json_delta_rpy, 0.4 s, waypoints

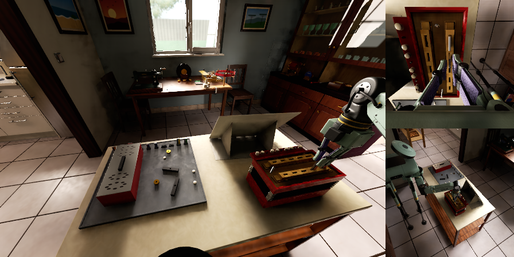R 492 -511 215, 0 0 -100, -100 -5 0, 12. Base. Camera 243 -12 571, 81 -11 -58, -13 -99 0

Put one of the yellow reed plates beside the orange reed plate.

{"arm": {"position": {"x": 36.4, "y": 73.0, "z": 30.0}, "rotation": {"roll": 0.1, "pitch": -0.3, "yaw": 0.4}, "grip": 0.12}, "base": {"forward": 0.0, "left": -0.1, "turn_left": 0.0}}
